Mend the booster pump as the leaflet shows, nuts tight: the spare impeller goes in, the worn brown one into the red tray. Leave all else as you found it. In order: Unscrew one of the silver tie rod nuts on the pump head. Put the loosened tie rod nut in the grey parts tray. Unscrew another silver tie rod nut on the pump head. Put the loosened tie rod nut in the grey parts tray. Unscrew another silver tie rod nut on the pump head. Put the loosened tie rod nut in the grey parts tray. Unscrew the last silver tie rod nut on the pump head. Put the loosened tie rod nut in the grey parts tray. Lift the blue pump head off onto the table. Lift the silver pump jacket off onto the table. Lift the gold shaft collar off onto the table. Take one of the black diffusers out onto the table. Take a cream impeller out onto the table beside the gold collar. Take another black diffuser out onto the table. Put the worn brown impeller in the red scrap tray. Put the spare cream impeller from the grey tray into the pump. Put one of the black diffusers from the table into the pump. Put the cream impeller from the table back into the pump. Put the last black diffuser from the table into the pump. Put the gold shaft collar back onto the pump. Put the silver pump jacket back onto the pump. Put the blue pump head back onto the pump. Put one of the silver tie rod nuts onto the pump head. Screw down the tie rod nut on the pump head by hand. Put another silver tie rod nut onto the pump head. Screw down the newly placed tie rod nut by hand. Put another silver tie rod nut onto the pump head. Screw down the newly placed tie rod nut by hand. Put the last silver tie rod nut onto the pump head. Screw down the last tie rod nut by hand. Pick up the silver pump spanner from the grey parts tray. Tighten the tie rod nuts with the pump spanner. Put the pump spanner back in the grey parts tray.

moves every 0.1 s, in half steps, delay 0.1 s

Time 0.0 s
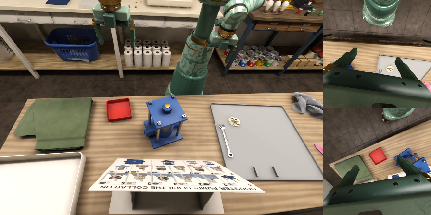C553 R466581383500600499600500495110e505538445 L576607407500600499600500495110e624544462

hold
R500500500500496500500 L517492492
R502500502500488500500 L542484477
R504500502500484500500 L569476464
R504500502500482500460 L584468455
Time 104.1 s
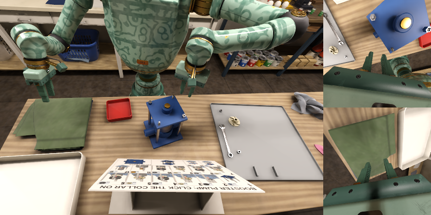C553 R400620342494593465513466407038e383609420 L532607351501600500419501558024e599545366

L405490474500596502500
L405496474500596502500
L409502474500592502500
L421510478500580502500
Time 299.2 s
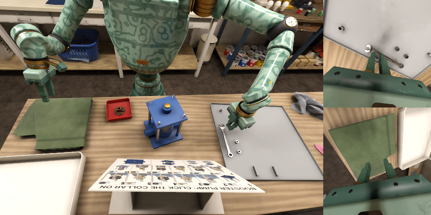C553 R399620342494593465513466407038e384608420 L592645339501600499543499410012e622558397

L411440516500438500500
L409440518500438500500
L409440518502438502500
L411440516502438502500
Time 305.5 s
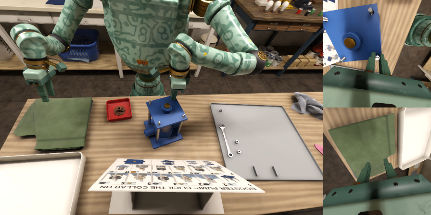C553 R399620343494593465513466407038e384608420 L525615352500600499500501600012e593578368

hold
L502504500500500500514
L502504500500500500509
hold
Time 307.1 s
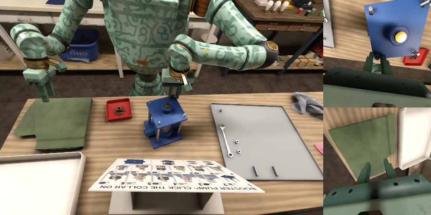C553 R400620342494593465513466407038e383608420 L525616352500600500403500475021e595566365

L500498500498390498500
L500498502500390500500
L500500502500390500500
L500500502500390500500
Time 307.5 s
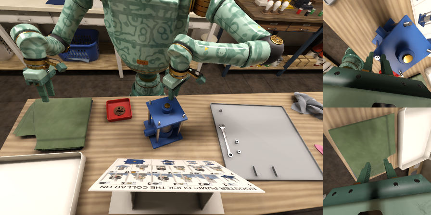C553 R399620342494593465513466407038e383608420 L525616352500600500451500413021e596561364

L500498500500390500500
L500498500500390500500
L500498500500390498500e498484496
L500498502500390498500
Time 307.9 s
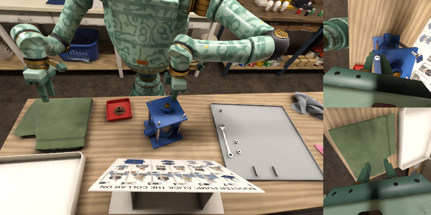C553 R400620342494593465513466407038e384608420 L525615352501600500529500404021e596556363

L498498502500390500500
L498498502498390500500
L500500502498390500500
L500500502500390500500
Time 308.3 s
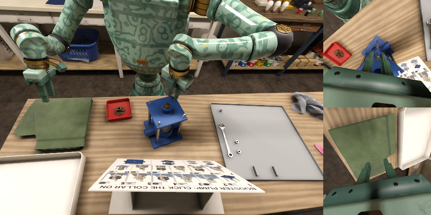C553 R399620342494593465513466407038e384608420 L524615353500600499589499454021e595552363

L500498500500390500500
L500498500500390500500
L500498500500390500500
L500498502500414500500e496490498
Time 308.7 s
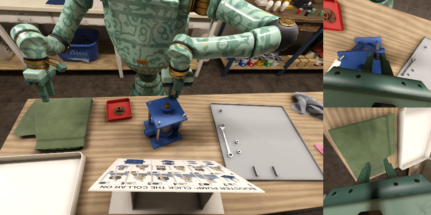C553 R399620342494593465513466407038e384608420 L524615352500600500595500533021e595547362

L500498502500458500500
L500500502500488500500
hold
L500498500500502500479
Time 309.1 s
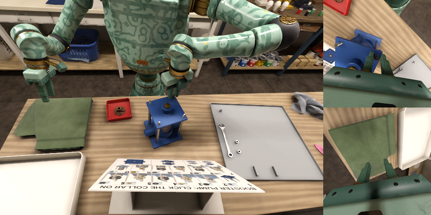C553 R400620342494593465513466407038e384608420 L524615353500600500586500550021e595547362

hold
hold
hold
L500500500498524500500
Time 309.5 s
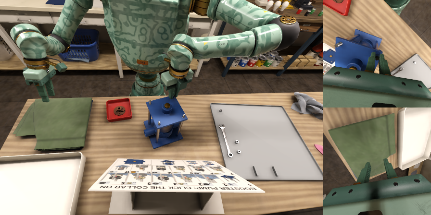C553 R399620342494593465513466407038e384608420 L524615353500600500587500549012e595547362

L500500500500566500500
L500500500500598500500
L500500500500608500500
L498500500500610500500
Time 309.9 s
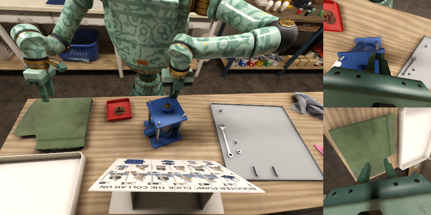C553 R400620342494593465513466407038e384608420 L525615353500600500600500491012e595550363

L498500500500610500500
L498500500502610500500
L498500500502612500500
L496500500500610500500e500528502
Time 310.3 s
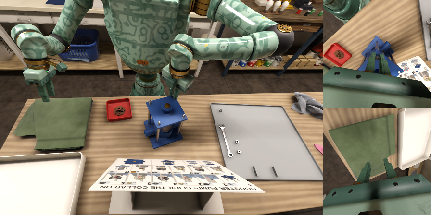C553 R400620342494593465513466407038e384608420 L525615352501600500562499422012e596554363

L496500500500610502500
L496500500502610502500
L496500500502612502500
L496500502500612502500
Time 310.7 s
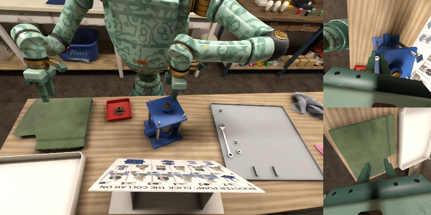C553 R400620342494593465513466407038e383608420 L525615352501600500487500401012e596559364

L494500503500610502500
L496500502502610502500
L496500502502610502500
L496500504502610502500e497530506
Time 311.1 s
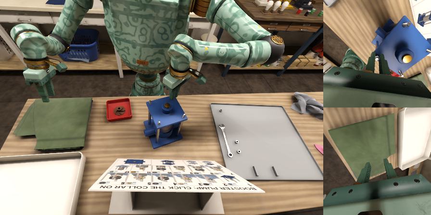C553 R400620342494593465513466407038e383608420 L525615352501600499419500441012e596563364

L496500504502610502500
L496500504502610502500
L496502504502612502500
L498502504502612500500
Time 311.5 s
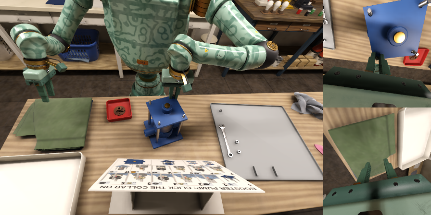C553 R399620342494593465513466407038e384608420 L525615352501600499401501517012e595568366

L498502504502610500500
L500502504502610502500e495532509
L500502504502610502500
L500502502502612500500
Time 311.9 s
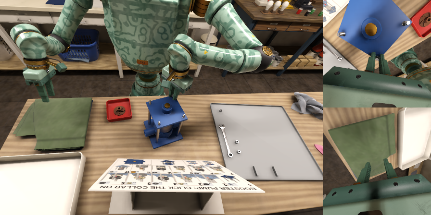C553 R399620342494593465513466407038e383608420 L524615352500600499444501583012e594574367

L500502502502612500500
L502502502502586500500
L502502500502544500500
hold
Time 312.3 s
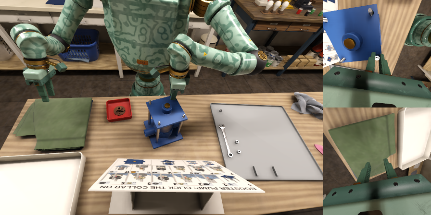C553 R399620342494593465513466407038e383608420 L524615352500600499500501600012e593577368

hold
hold
L502502500500498500515
L502502500500498500509
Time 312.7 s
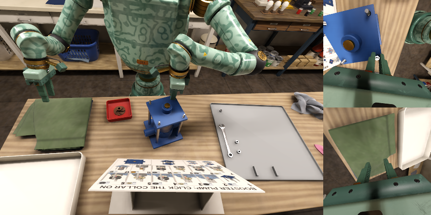C553 R399620342494593465513466407038e384608420 L524616352500600499501501600028e593577368

hold
hold
L500498502500476500500
L500498502500434500500e502486496
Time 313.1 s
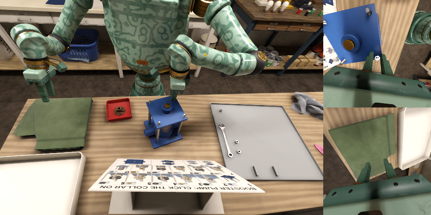C553 R399620342494593465513466407038e384608420 L524616352500600500494500600021e593577368

L500498502500402500500
L500498500500390500500
L500498500500390498500
L500500502500390498500e503478494
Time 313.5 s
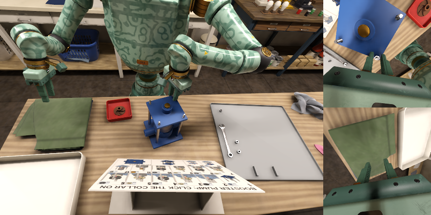C553 R400620342494593465513466407038e384608420 L524616352500600500428500569021e594572366

L500500500498390500500
L500498500498390500500
L500498502500388500500
L500498502500390500500
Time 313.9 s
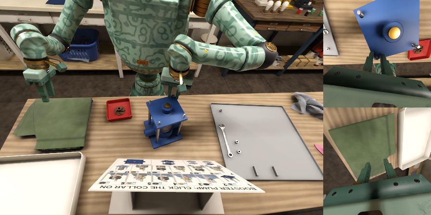C553 R400620342494593465513466407038e383608420 L524616352500600500400500495021e595567365

L500498500500390498500
L500498502500390498500e502482496
L500500502500390500500
L500500502498390500500
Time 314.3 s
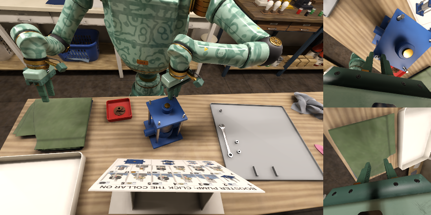C553 R399620342494593465513466407038e384608420 L524616352500600500434500425021e596562364

L500498500498390500500
L500498500500390500500
L500500502500390500500
L500500502500390500500
